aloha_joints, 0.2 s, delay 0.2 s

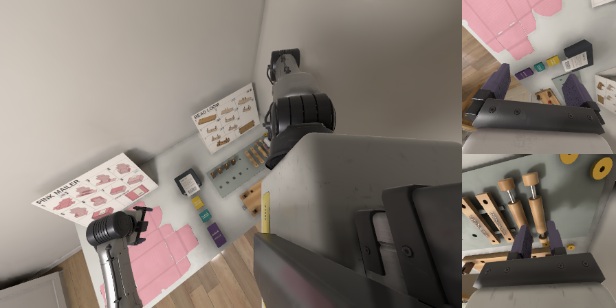R joints -15 71 -86 94 -27 -25 -16, -51 -481 83, 0 0 -100, -78 -63 0, 30. L joints 51 13 -69 87 51 -97 65, 498 4 329, 0 0 -100, 0 -100 0, 94. Torso joints 732. Base. Head -86 69. Camera 164 -56 975, 3 -36 -93, -100 -7 0
[0.886, 0.220, -1.202, 1.514, 0.890, -1.687, 1.126, 1.00, -0.255, 1.239, -1.500, 1.640, -0.463, -0.435, -0.280, 0.32, 0.732, 0.000, 0.000, 0.000, -1.502, 1.200]

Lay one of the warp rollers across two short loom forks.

[0.886, 0.220, -1.202, 1.514, 0.891, -1.687, 1.126, 1.00, -0.248, 1.187, -1.491, 1.556, -0.465, -0.402, -0.279, 0.32, 0.732, 0.000, 0.000, 0.000, -1.502, 1.200]
